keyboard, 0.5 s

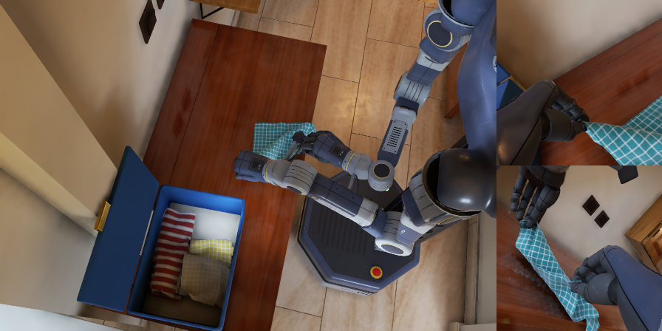R 188 1173 525, -51 76 40, -66 -64 39, 0, tips 17 48 124, 22 59 125, 4 50 127, -13 47 122, -28 49 109. L 20 1156 472, -11 95 28, 94 20 -29, 0, tips 13 -42 125, 21 -50 126, 4 -49 126, -12 -47 122, -28 -49 109. Base. Camera 1233, 2 93 37, 100 -2 0

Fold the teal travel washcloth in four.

R> a15 r35 w22 k7 q5 j1 L> a1 r31 s8 q1 j2
